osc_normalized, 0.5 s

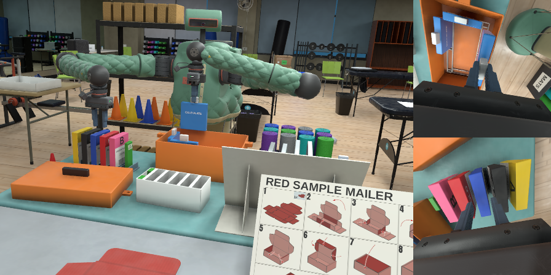R 795 -179 193, 0 0 -100, 2 -100 0, 36. L 566 165 304, 0 0 -100, -99 -13 0, 14. Camera 2077 763 586, -91 -32 -27, -34 94 5

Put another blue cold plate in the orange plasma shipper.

[0.000, -0.001, 0.000, 0.000, 0.000, 0.000, 0.34, 0.003, -0.002, -0.337, 0.000, 0.000, 0.000, 1.00]
